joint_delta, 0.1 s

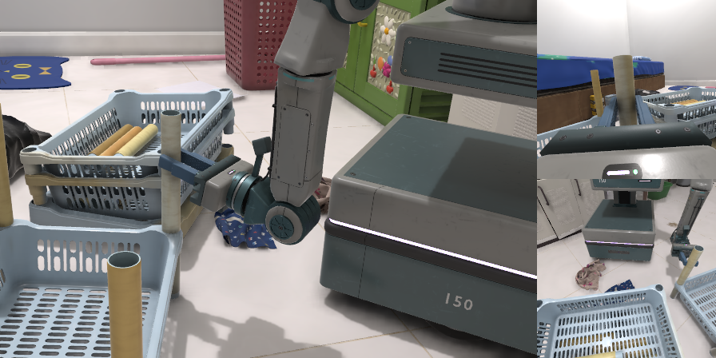R joints -64 99 -4 83 66 -98 4, 475 337 269, 98 -2 19, -2 -100 0, 31. Torso joints 125. Camera -62 1146 672, 38 -83 -41, -90 -44 7

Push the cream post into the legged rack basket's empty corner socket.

R501503501498498504500469
